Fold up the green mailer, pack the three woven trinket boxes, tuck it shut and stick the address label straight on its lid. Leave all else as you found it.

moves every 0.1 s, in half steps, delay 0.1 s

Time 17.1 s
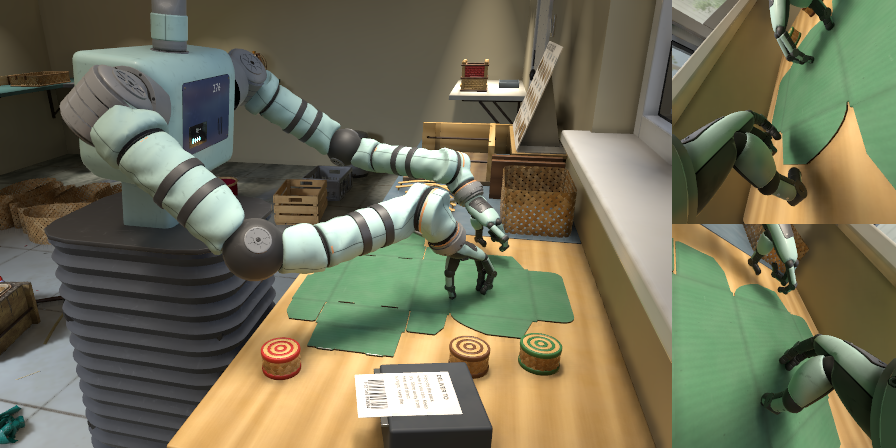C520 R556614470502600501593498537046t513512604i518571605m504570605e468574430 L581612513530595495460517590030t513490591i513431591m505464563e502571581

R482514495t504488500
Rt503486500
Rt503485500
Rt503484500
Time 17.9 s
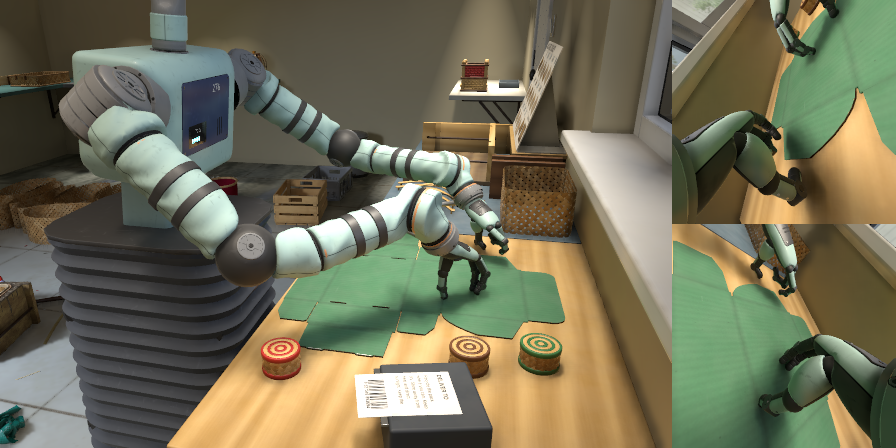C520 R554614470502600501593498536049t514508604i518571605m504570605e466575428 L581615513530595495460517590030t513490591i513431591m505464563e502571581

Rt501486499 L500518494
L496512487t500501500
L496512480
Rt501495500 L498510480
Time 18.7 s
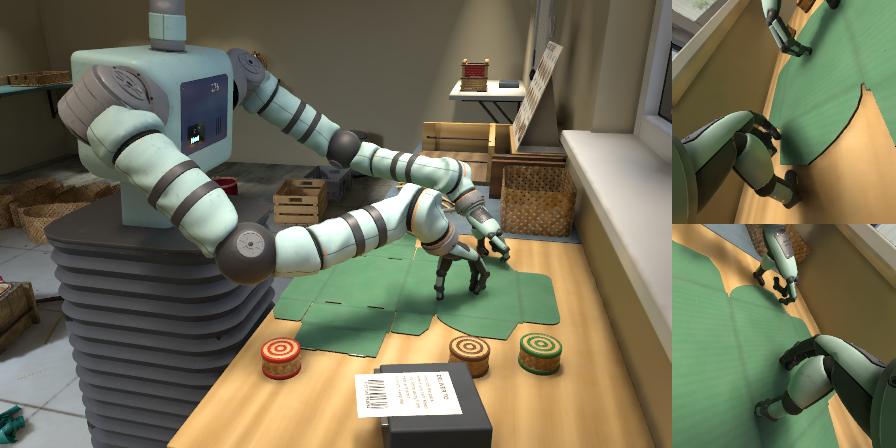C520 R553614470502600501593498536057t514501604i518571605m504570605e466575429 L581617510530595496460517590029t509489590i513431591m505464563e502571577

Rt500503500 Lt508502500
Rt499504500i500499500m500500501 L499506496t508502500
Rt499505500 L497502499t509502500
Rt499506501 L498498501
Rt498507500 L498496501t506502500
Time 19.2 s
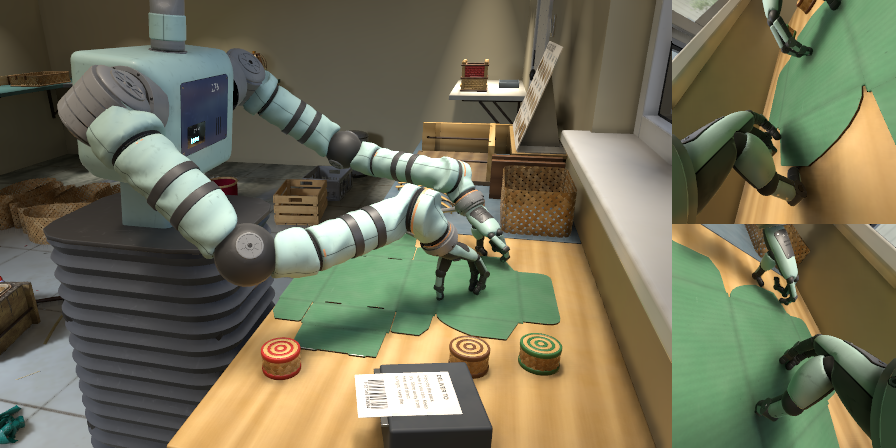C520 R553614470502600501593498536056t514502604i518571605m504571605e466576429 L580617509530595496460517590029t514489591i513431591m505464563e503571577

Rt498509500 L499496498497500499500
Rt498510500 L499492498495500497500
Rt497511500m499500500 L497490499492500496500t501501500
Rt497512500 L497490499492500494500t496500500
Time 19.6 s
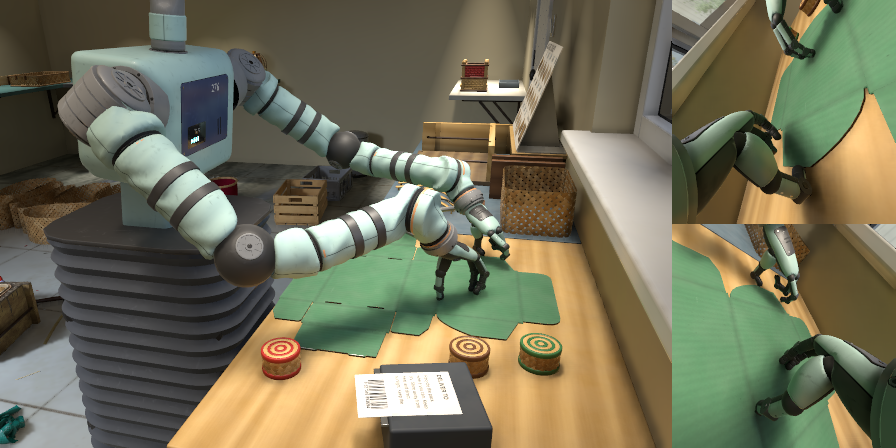C520 R553614470502600501593498536056t514502604i518570605m504571605e466576428 L580615509531595493460520590031t519491591i513431591m505464563e502572578

Rt497513500 L499488498490500495500t495499500
Rt497514500 L500490500491500497500t495499500
Rt497515500m499498501 L500490500491500497500
Rt497516500 L499490498491500497500
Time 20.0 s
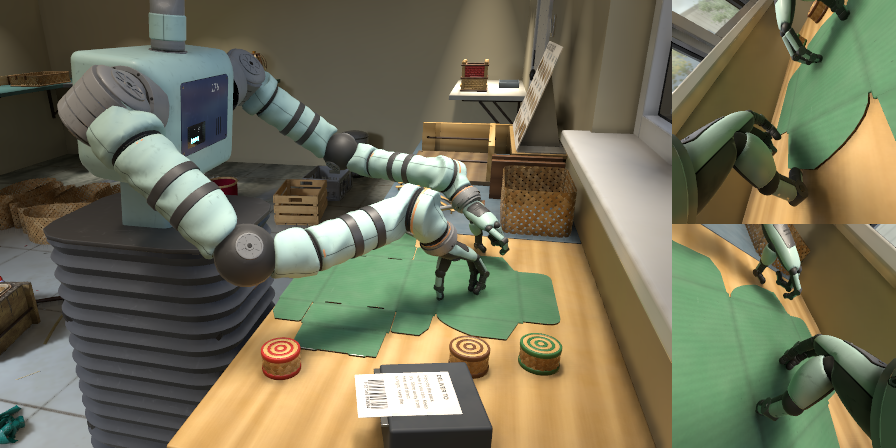C520 R553614470502600501593498536056t514503604i518570605m503572605e466576428 L580613509535593487461527588030t514490591i513431591m505464563e500573580

Rt497516500 L499490498490500495500
Rt498515500m500498500 L499490498490500495500
L499490496493500498500
L499490496496500499500
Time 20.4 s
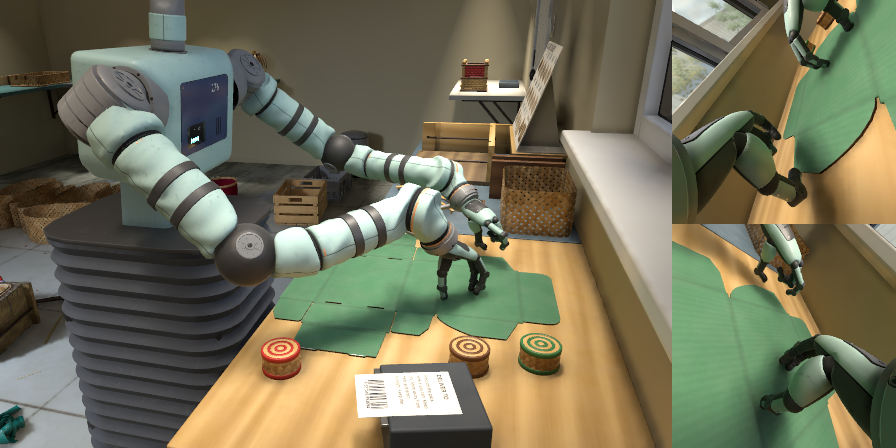C520 R553613470501600501593498536047t512510605i518570605m503570606e466575428 L580611509538590480462535586030t513490591i513431591m505464563e499575582

Rt499509499m501500500 L500488494498500501500
Rt499507499 L499486490498502507500
Rt499505500m500501500 L498484488495504512500
Rt500504500 L498486488493506513500
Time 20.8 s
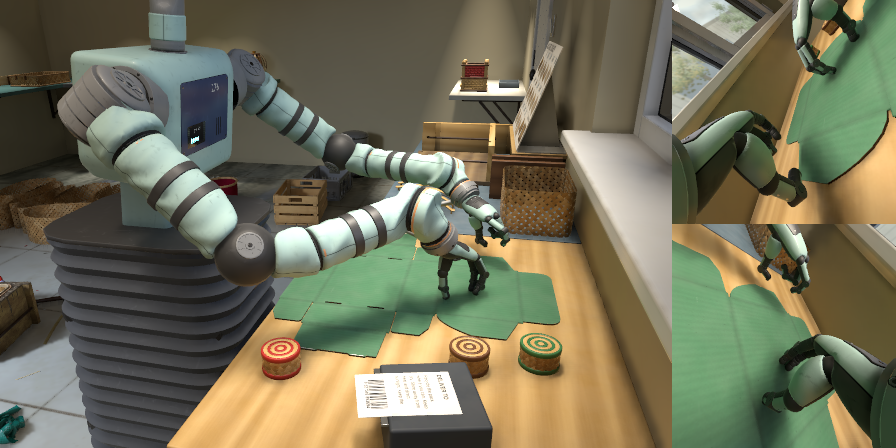C520 R553614470501600501593499536044t512513604i518570605m504570606e466575428 L580608507535591477462536585030t513490591i513431591m505464563e499574582

Rt500503500 L498486486496506514500
Rt500502500 L497486484499506515500
Rt500501500 L496488482501506516500
Rt500501500 L496488482502504518500
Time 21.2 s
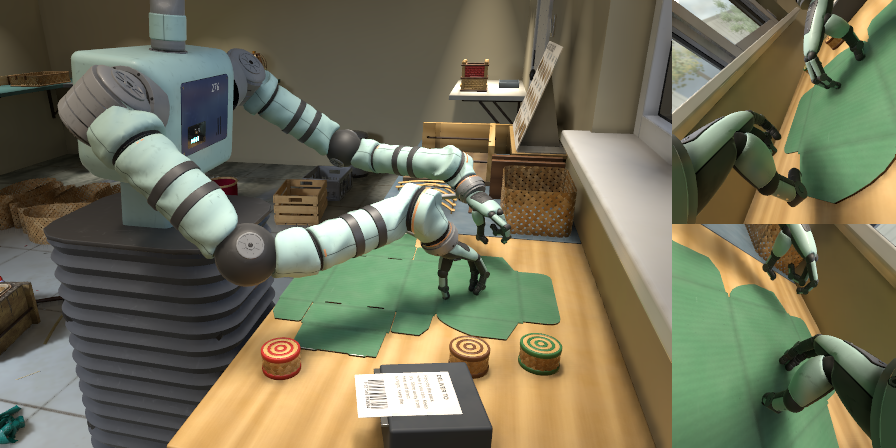C520 R553614470501600501593499536045t512513604i518570605m503570605e466575428 L579606504524593473462534586030t513490591i513431591m505464563e502571579

Rt500499500 L498490486502504514500
L498494492
Rt500498501
Rt501498501m500501500
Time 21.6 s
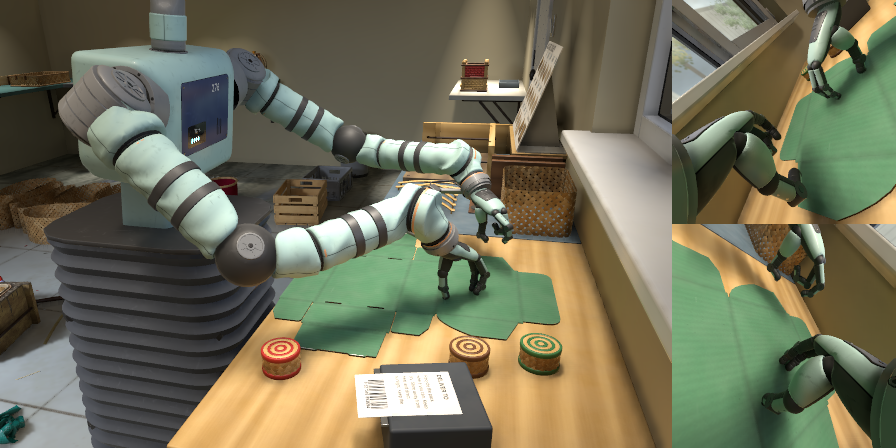C520 R553614470501600501593498536046t512512604i518570605m503570605e466575428 L578604502515595474462530587030t513490591i513431591m505464563e505568576

Rt501497501
Rt501496501
hold
Rt501495501 L500500500
hold
Rt501494500
Rt501493500
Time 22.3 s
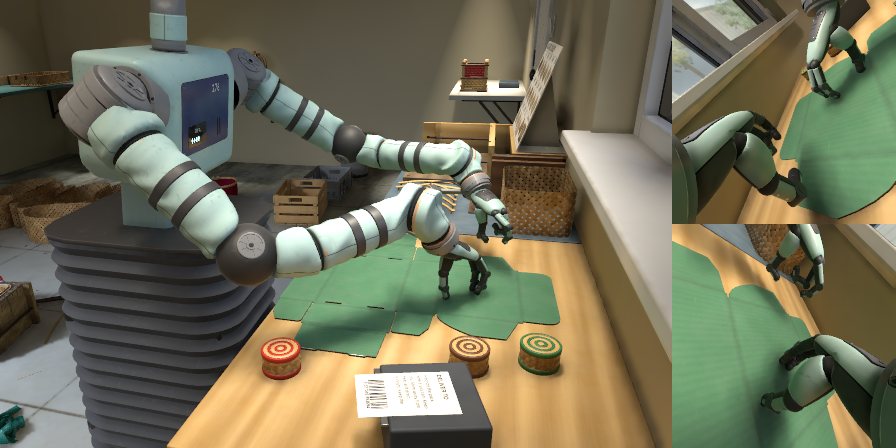C520 R554613470501600501593498536047t512511604i518570605m503571605e466575429 L578605502515595474462530587030t513490591i513431591m505464563e505568576

hold
Rt502492500 L501498502499498498500
L504500518502496487500
Rt502492500 L506502534505492477500
Rt502491500 L506510540510492478500
L508520537517494482500
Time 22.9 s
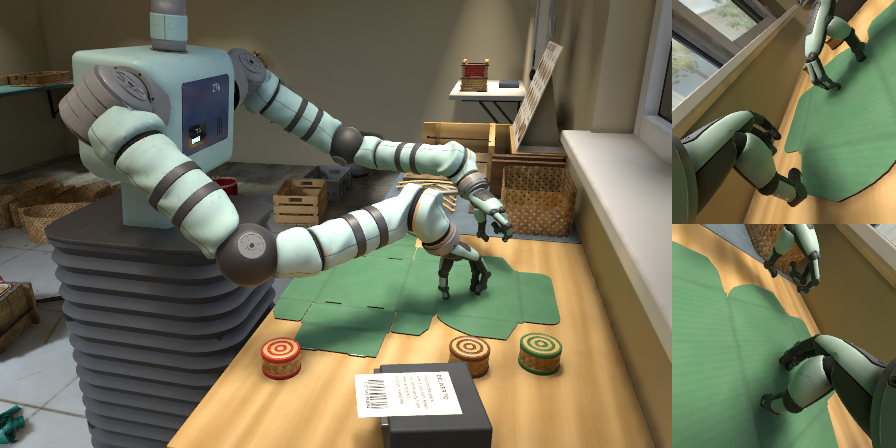C520 R554614470501600501593498536047t513511604i518570605m503571605e466575429 L580605506525594476461532587030t513490591i513431591m505464563e503570580

L506530525525496492500
Rt502490500 L504534513526498502500
L501522504516498503500
L500504500507498502500
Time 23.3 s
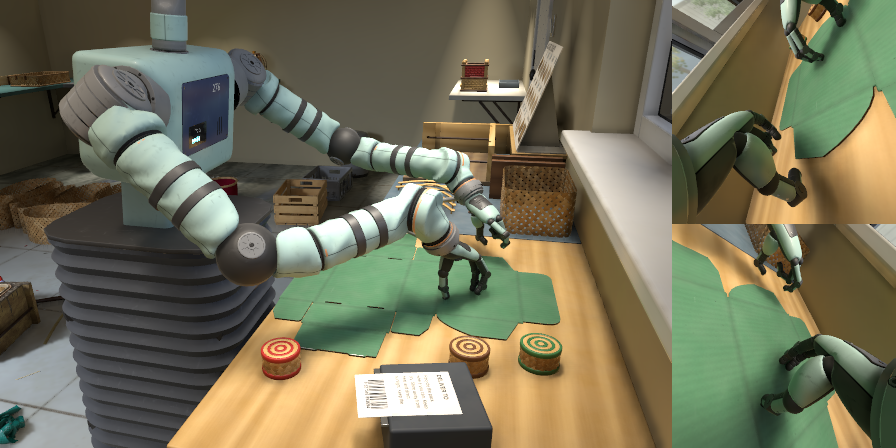C520 R554614470502600501593498536048t512510604i518570605m503571605e466575428 L581612513531595492461520590030t513490591i513431591m505464563e503570582

L497498499
Rt502490500
hold
Rt503489501
hold
L497496497
Rt503489500
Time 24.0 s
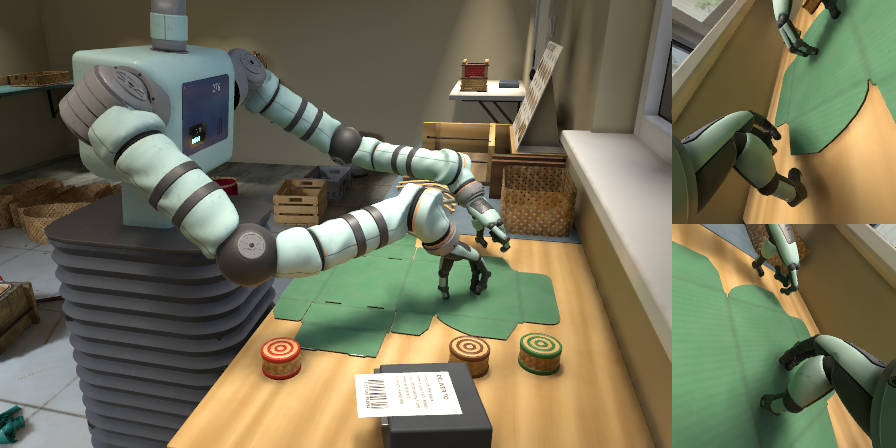C520 R554613470502600501593498536048t513510604i518570605m503571605e466575428 L581613513531595495460517590030t513490591i513431591m505464563e503570581

hold
Rt503488499
hold
Rt503487499 L497502497
L492510496500502500500
L487518493500504500500
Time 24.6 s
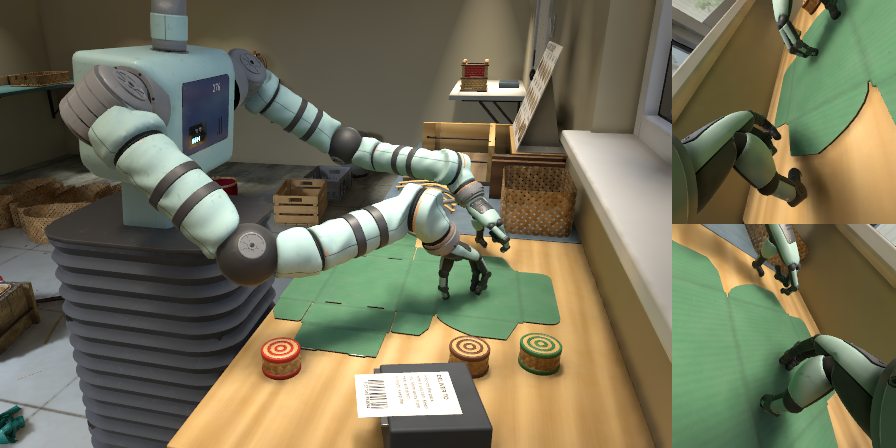C520 R554614470502600501593498536048t513510604i518570605m503571605e466575429 L581613513531595495460517590030t513490591i513431591m505464563e503570581

Rt503488500 L487520493
L489514491
Rt503489500 L491508486
L494506481
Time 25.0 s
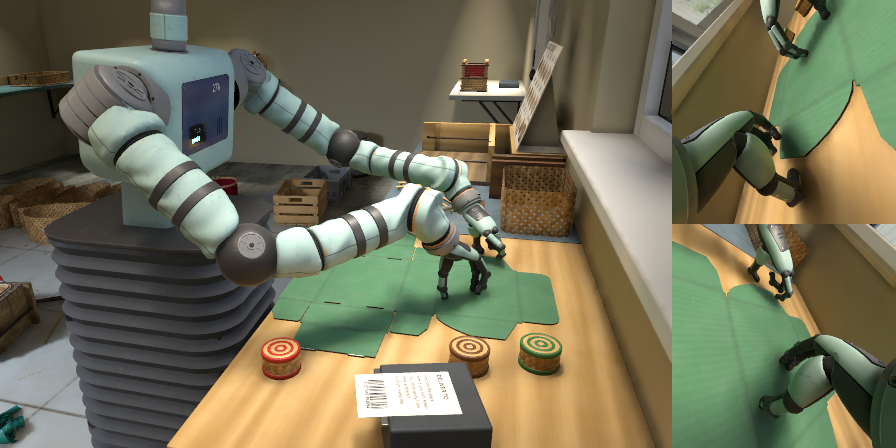C520 R554614470502600501593498536051t513507604i518570605m503571605e466575429 L579617512531595495461517591030t511490591i513431591m505464563e502572581

Rt503492500 L493506479
Rt503493500 L495506483t504501500
Rt503494500 Lt505501500
hold
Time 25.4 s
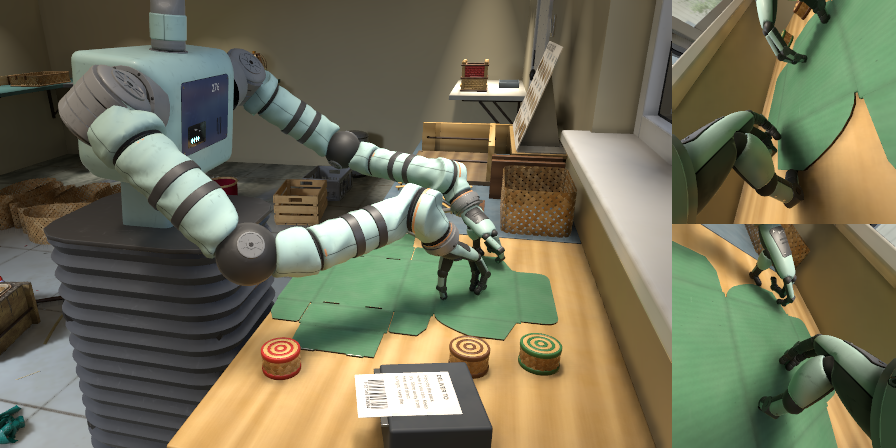C520 R554614470502600501593498537051t513507604i518570605m503571605e466575429 L578617508530595495461517591029t510489591i513431591m505464563e502572578

Rt502495500 Lt506501500
hold
Rt502496500 L499504496t507501500
Rt502497500 L497500497
L497496497t507501500
Rt502498501 Lt507501500
Rt502499501 L497494497497500499500
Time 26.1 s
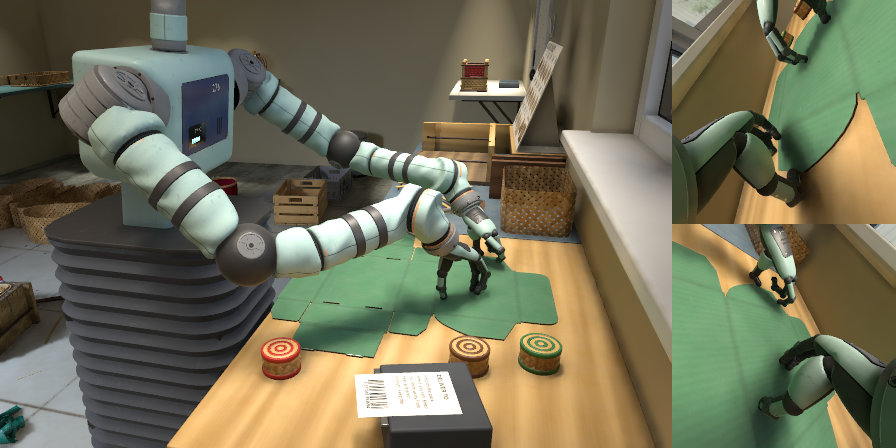C520 R554614470502600501593498537051t513506603i518570605m503570605e466575428 L578617508530595495462517591030t512490591i513431591m505464563e502572579

Rt502500501 L495490497495500497500
L496488495492500496500
Rt502501501 L496486495491500497500
L496486495489498497500t504499499
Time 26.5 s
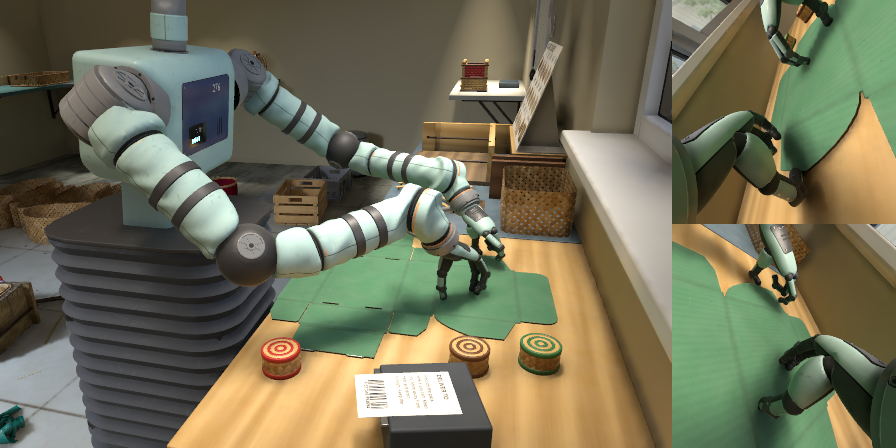C520 R554614470501600501593498537051t513507604i518570605m503570605e466575428 L578615508532594492462520590031t514491591i513431591m505464563e501572580

Rt501501501 L496488495490498495500t503499499
Rt501502500m501500500 L496488495490500495500
L496486495489500497500t503498499
L496486495489498497500
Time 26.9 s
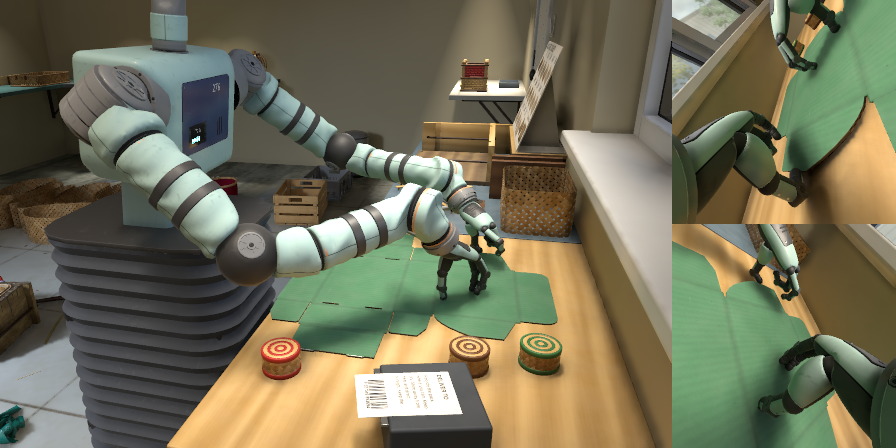C520 R554614470501600500593499536051t513507604i518570605m503571605e466575428 L578613508535592485463528589031t514491591i513431591m505464563e500574582

Rt501503501 L498488494490498495500t502498498
L498488492492500496500
Rm500501501 L497486490
Rt501503501m499500500 L496486489497500503500
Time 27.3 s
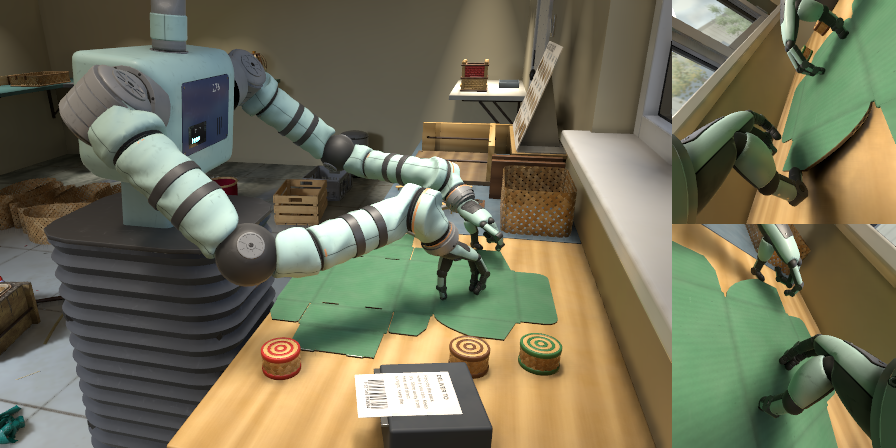C520 R554614470501600500593499536051t513507604i518570605m504571605e466575428 L578611508537590479464535586030t514490591i513431591m505464563e498575584

L498482486495502506500t502499499
L497482484497504509500t502499499
Rt501504500 L496482480496504514500
L496486480494504514500
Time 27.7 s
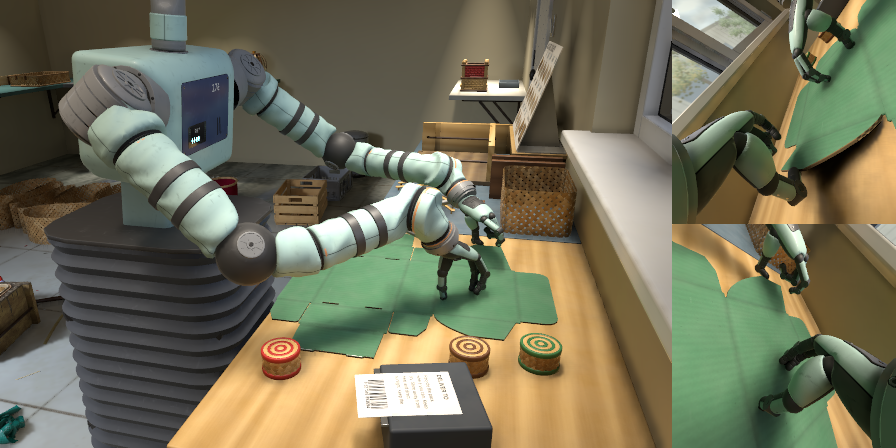C520 R553614470501600500593499536050t513507605i518570605m503570605e466575428 L577608507533591476464536586030t513490591i513431591m505464563e500573583

L495486478497504516500
L495488477499504517500t503500499
L494490475502506518500
L495494478502504514500
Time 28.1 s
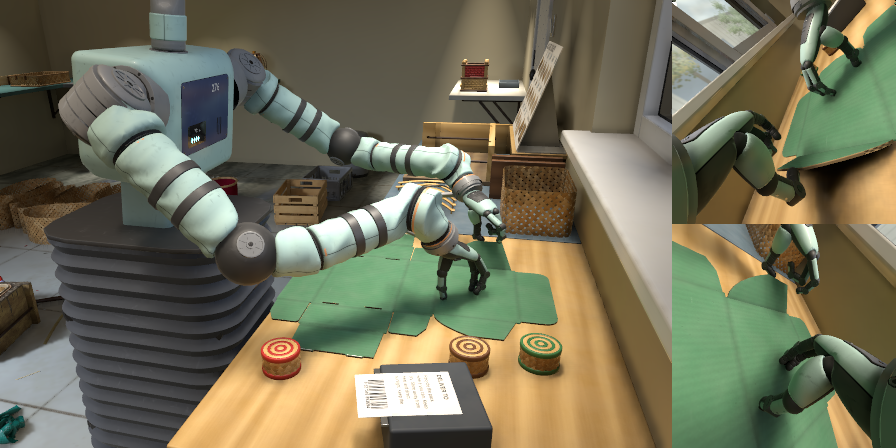C520 R553614470501600500593499536050t513508604i518570605m503571605e466575428 L576605503522594473463533587029t512489590i513431591m505464563e503570580

Lt504501499
hold
Lt502502499
L499498498500500500500
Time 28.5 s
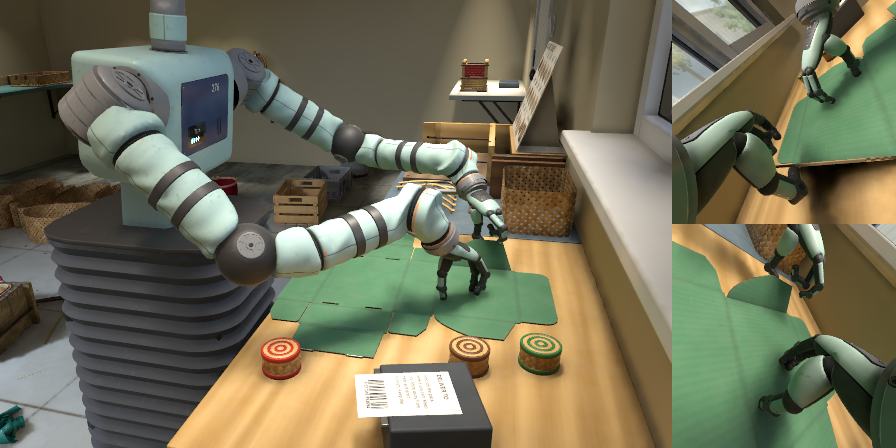C520 R553614470501600501593499536050t513508604i518570605m503570605e466575428 L575605501515595474463530588029t515489590i513431591m505464563e505568578

hold
Rt500504501 Lt500502499
Rt500500501i500505500m500505500 L500498506501500497500t499500500i500504500
Rt500493501i500510500m500510500 L503500530504504492500t498496500i500503500m500500499
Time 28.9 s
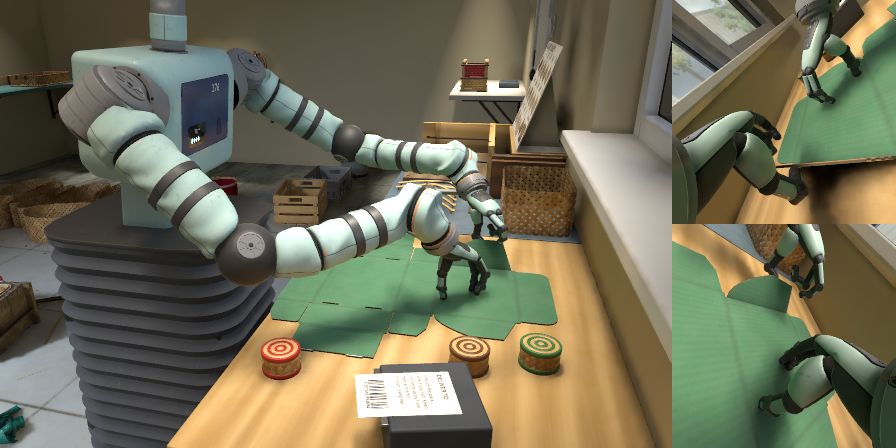C520 R553614470501600501593499536050t513508604i518570605m503570605e466575428 L575605501515595474463530588030t515490591i513431591m505464563e505568578

R492500501t500489500i500512500m500514500 L506508546508510491500t499490498i501509498m500500498
R480464504t500487499 L508526544516520497500t500486498i501511497m500500497
R461440515501498497500t501486498i500506500 L507538527518528498500t501487497i502512496m500500497
R432454530501494497500t500493499 L504538507511532496500t500503501i499496502m500500502
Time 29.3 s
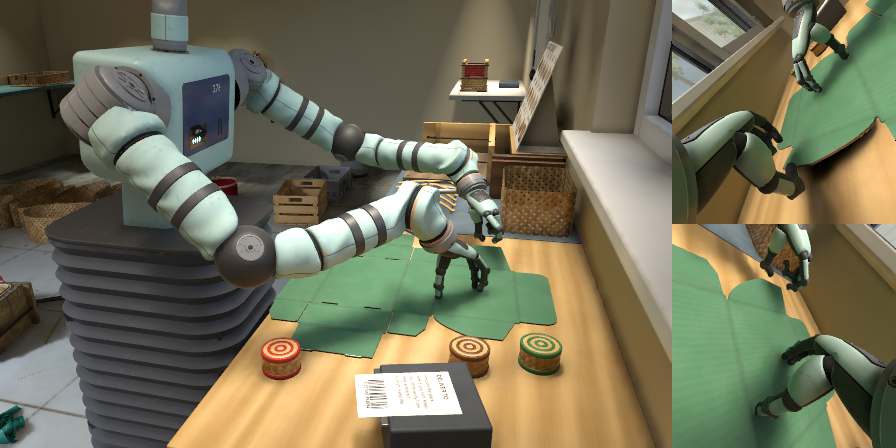C520 R552611471501600501593499536071t513499605i518582605m503583605e465576427 L577608509517596479472526593017t513482589i514440590m505463561e505567581

R411480543499494498500t500497500i500502500 L501530496505530494500
R404492547500494500500 L498514494503516495500
R402498548500492500500
R404500547500492500500 Lt500502500
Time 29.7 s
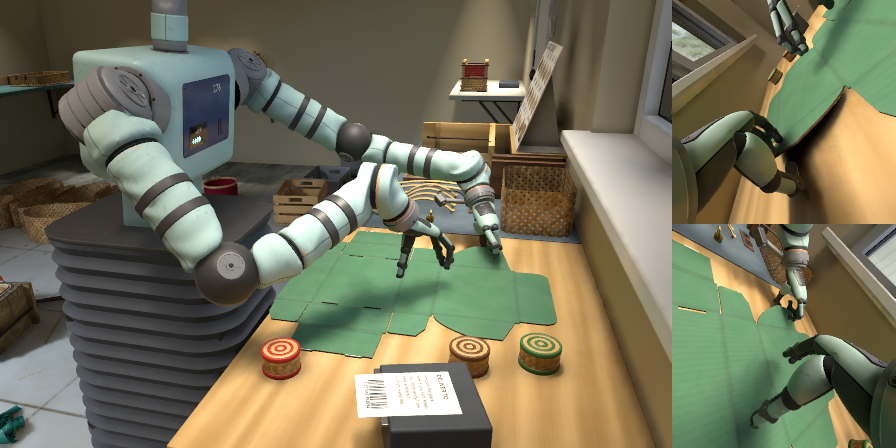C520 R535605479503600501592497540081t513492604i518586605m503585605e457581425 L578615510516597480492521597020t513483590i513437591m505464563e507566572

R404498549501492502500 L496496501500500500500
R404498547501492502500
R404500547501492502500
R406500547501492502500
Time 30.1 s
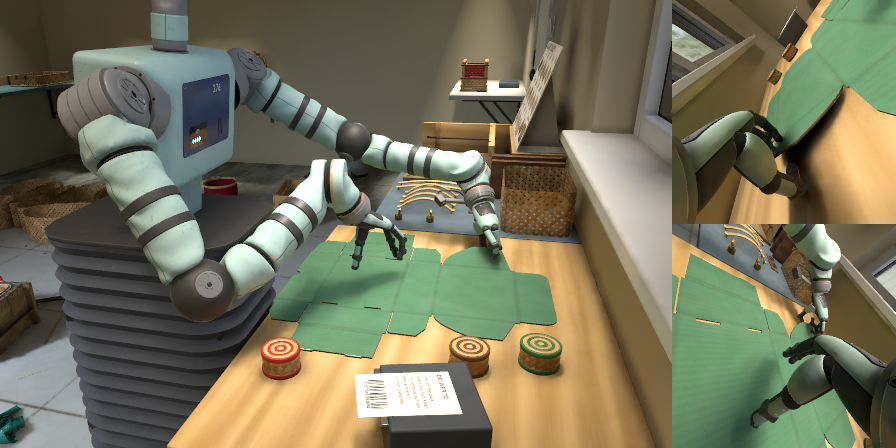C520 R515605489503600501589497546081t513492604i518586605m503585605e447588426 L578615510516597480492521597023t513485590i513436592m505463563e507566572

R418508540499494503500
R443528526498496501500
R469536514
R487522504
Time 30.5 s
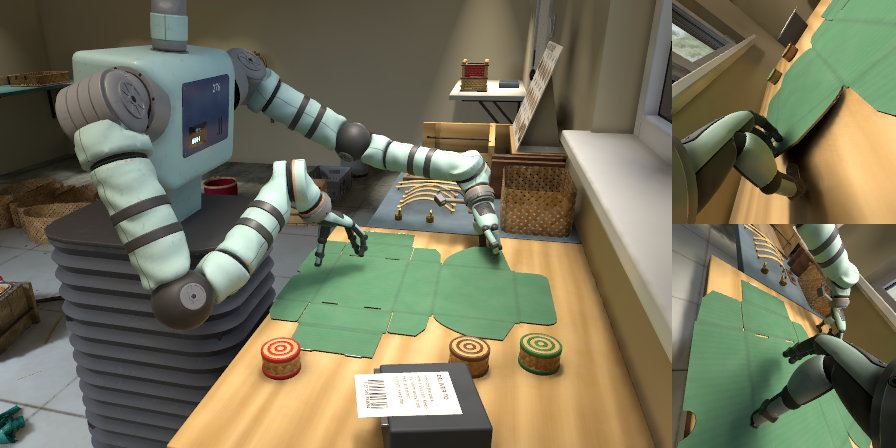C520 R498609498503600501587497549081t513492604i518586605m503585605e439594429 L578615510516597480492521597023t513485590i513436592m505463563e507566572

hold
R498498501
hold
hold
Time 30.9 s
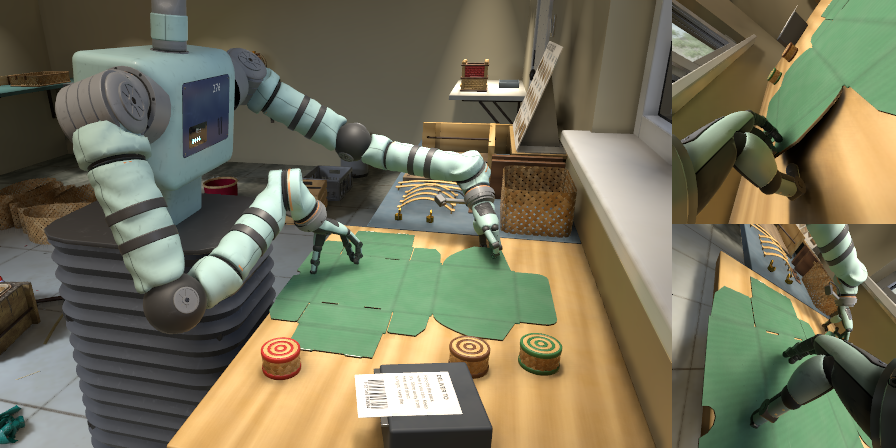C520 R496612499502600501587498550081t513492604i518586605m503585605e437594429 L578615510516597481492521597023t513485590i513436592m505463563e507566572

hold
hold
L496496501
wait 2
R493512498501498502500 L488496487t500499500i500502500
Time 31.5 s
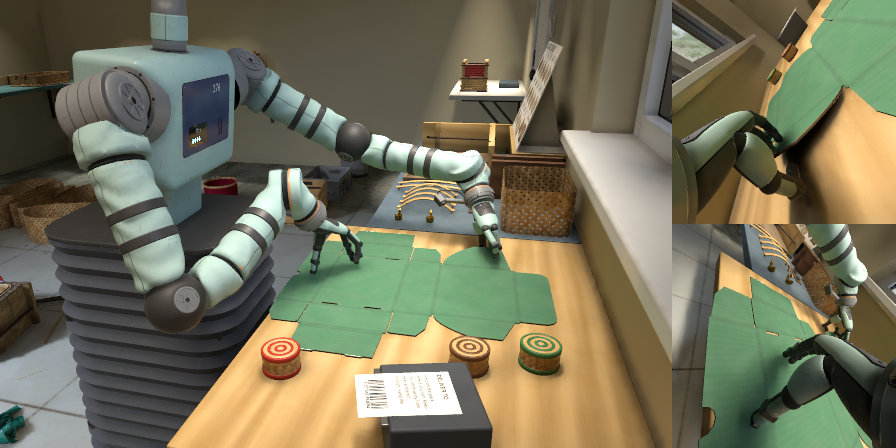C520 R496612499502600501587498550081t513492604i518586605m503585605e437594429 L578615510516597481492521597023t513485590i513436592m505463563e507566573

R489524497 L480492475501498502500t501496500i501505500
R491516499 L482488476i501505500
Rt500501500 L488486483i501505500
Rm501499501 L493486485t500497500i500505500
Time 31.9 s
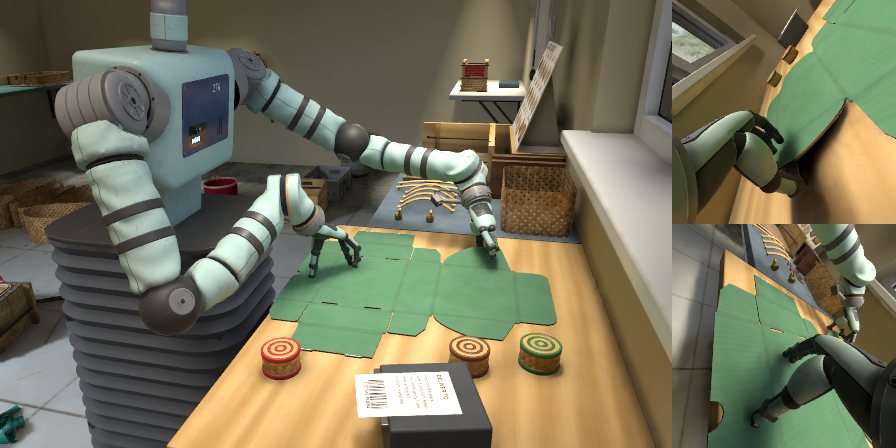C520 R495614498502600501586498550081t513493604i518586605m503587605e436594428 L575614506516597481491521597018t514482590i514440592m505463563e506566573

L494484487t499502500i500505500
Rm502498501 L494484487i500505500
L494486487i501505500
L493488490t500501500i500505500
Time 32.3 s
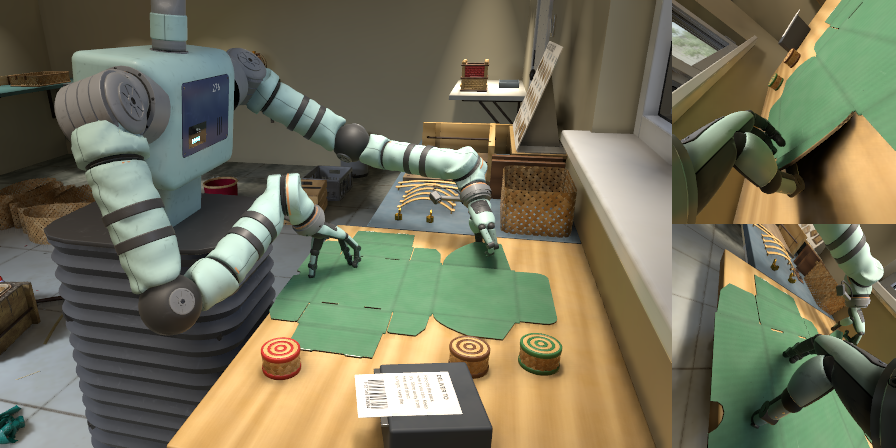C520 R495614498502600501586498550081t513493604i518586605m503587605e436594428 L574611503515597481491521597016t513483591i514446592m505463563e507566573

Rm502498502 L494492494i501505500
Li501505500
Rm502497502 L495496497i501505500
R497510499501498502500t500501500 L496496501i501505500
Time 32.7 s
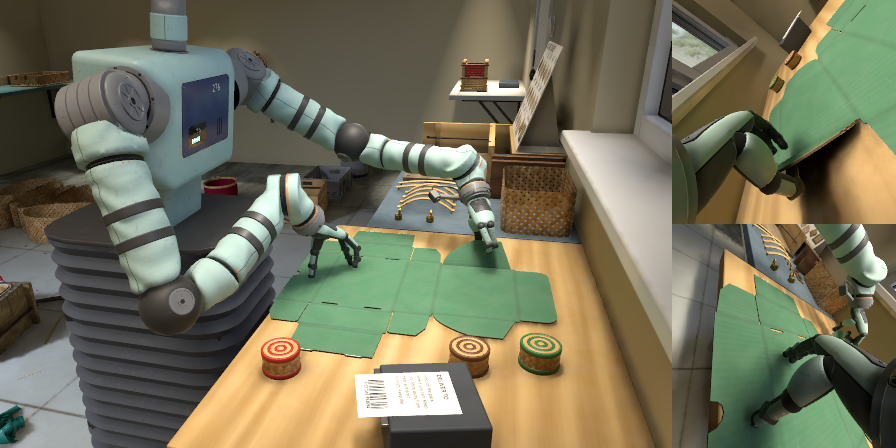C520 R495614498502600501587497550081t513493604i518586605m503587605e435595428 L573610502515597481491521597015t513485591i515451592m505463563e507566573

L495494504499502498500
Rt500502500 L485470507495508491500t501495499i500503498m500500499
L472446511491512486500t502490498i501506495m500500497
L464438511490512482500t502485495i502510491
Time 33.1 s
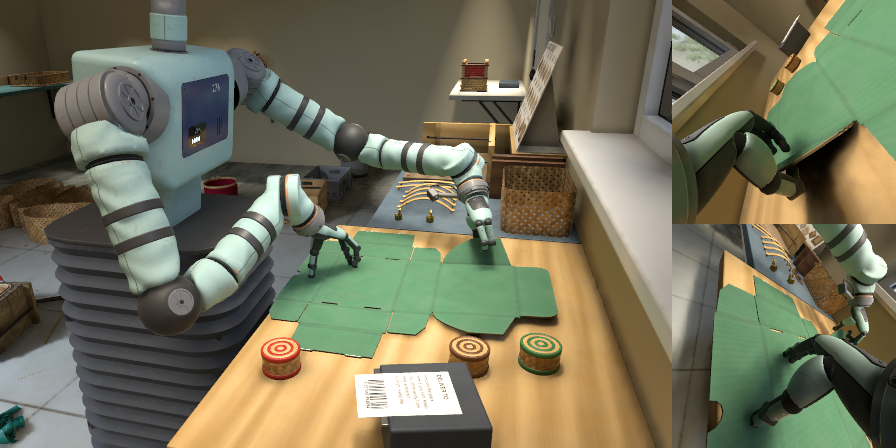C520 R495614498502600502586497550081t513492604i518586605m504586605e435594427 L572608502518596479494522597011t513484591i516456592m505463563e506567576

Rt499503500m501497501 L461438510490510480500t502487495i502509493m500500497
Rt499504500 L459440511487506479500t502487495i502510495m500500497
Rt499505501 L454444513487502479500i502509497
R496510501t499505501m501496501 L448452514487498479500m500500497
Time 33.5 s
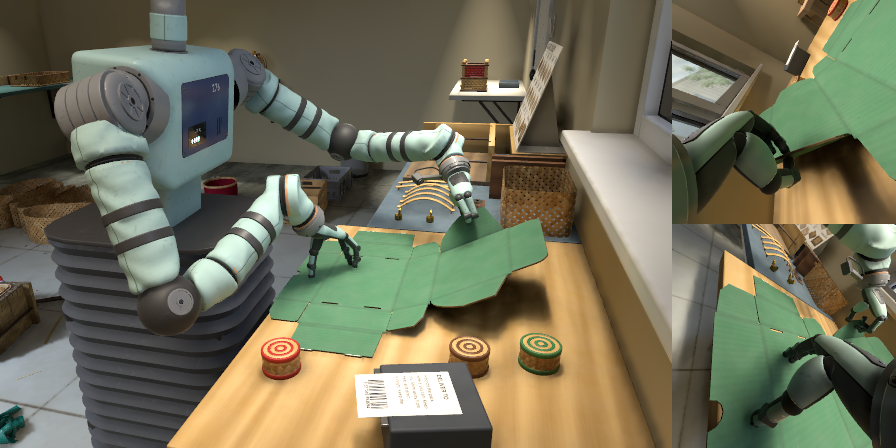C520 R495614498503600502586497550081t513493603i518586605m503587605e435594427 L564594505531590470505530595000t514475590i517461587m505463559e501569588

L444458516489496478500t502488493i502510493
L438462515491494478500m500500497
Rm501496501 L434466517495492477500
Rm501496501 L431474515497490478500t503487492i502510492m500500498
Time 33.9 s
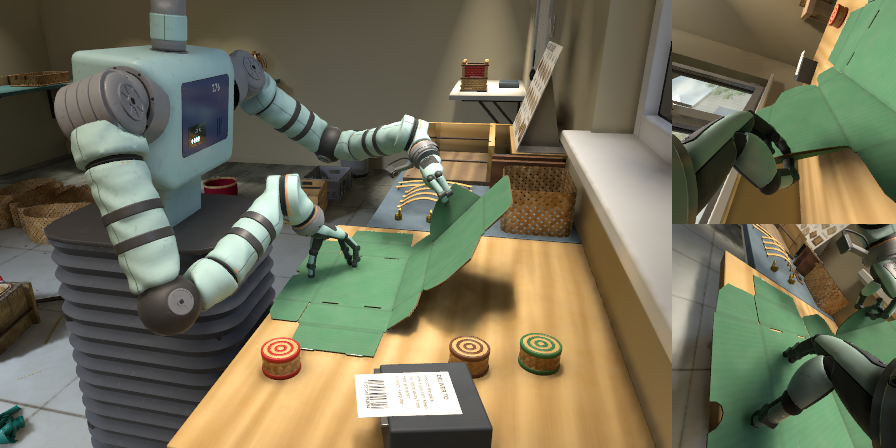C520 R495614498502600502586497551081t513492603i518586605m504586605e435594427 L553585508547581464508537593000t512475591i517462589m505463556e492573600

Rt499506501m501495501 L430482516497492478500m500500498
L430490516497492478500t505486491m500499498
L430500516497490478500
L430510516497490478500e404552501
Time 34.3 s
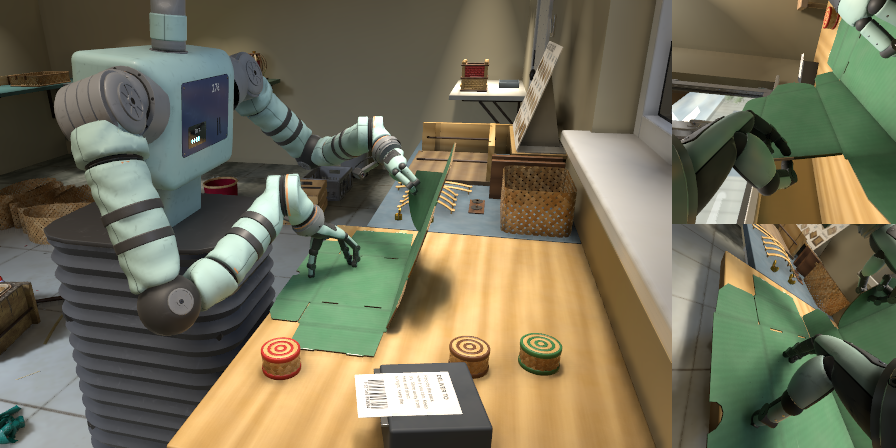C520 R495614498502600502586497551081t513493603i518586605m504586605e435594427 L538581512563570466508537592000t510474591i517464588m506462553e478580607

L429516514497492478500e394548498
L429518514497492478500
L435518514498492480500t508486491i501507496
L459510509501494489500
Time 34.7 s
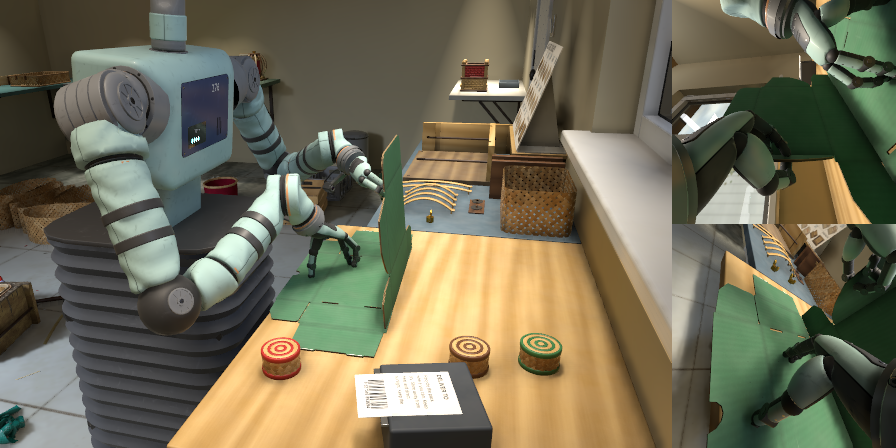C520 R495614498502600502586498551081t513493603i518586605m504586605e436594427 L524584516577556470508538592000t509474591i518465587m506461552e455590607

Rm499495502 L484504501501498497500
hold
hold
Rt500504500m498496501 Lt509486490
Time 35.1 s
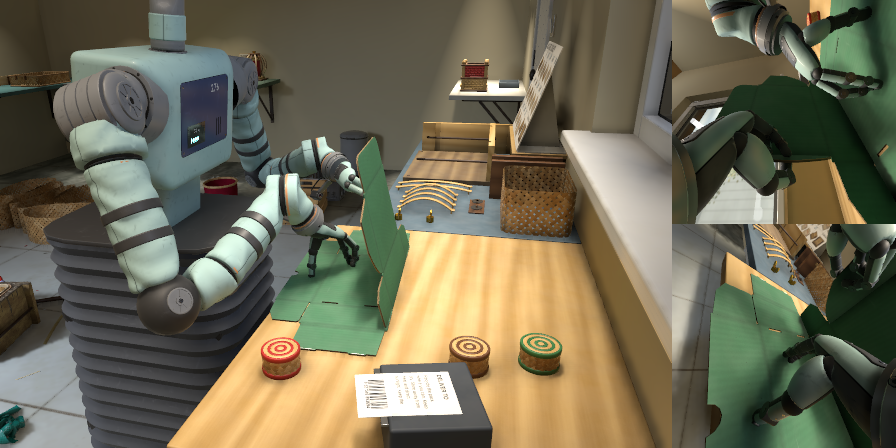C520 R495614499502600502586497551079t512494604i518586605m505585605e436594427 L519585517581551472508537592000t509474592i518465587m506461552e446592607

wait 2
Rt501504501m497497501
Lt508488493i501504497
Rt501500500i500503499m497501502 Lt503496498i500502499
Rt502500500m497503502 Lt500501500i500499500
Ri500503499m497504501 Lt500502500
Rm497505500 Lt501502499i500498501
